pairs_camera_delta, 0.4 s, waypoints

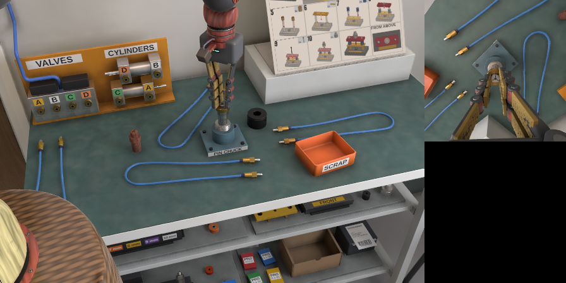R 26 -107 1163, 3 77 64, -89 -27 37, 16. Camera 1651, -3 -77 -64

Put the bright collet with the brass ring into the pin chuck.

position x=+1 y=+18 z=+14 rotation rx=+0.1 ry=+0.0 rz=+0.0 grip=-16
